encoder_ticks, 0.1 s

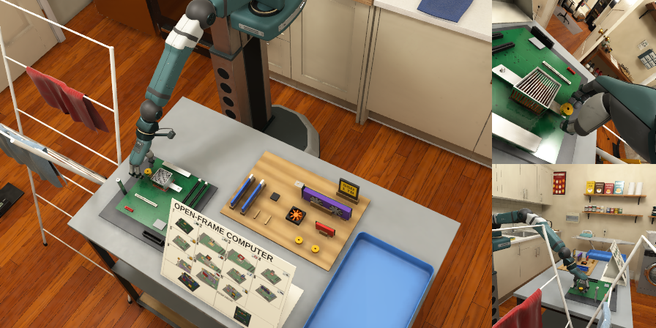R joints 96 70 59 14 -1, 2 -742 52, -1 0 -100, -9 -100 0, 37, tips 15 21 124, 24 73 126, 6 73 126. Torso joints 750. Base. Camera 986 -1328 1547, -38 43 -82, 83 55 -9
3136,2842,2723,2204,2039,37,15,21,124,24,73,126,6,73,126,750,0,0,2048

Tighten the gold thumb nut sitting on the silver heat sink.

3142,2850,2704,2218,2046,37,15,21,124,24,73,126,6,73,126,750,0,0,2048
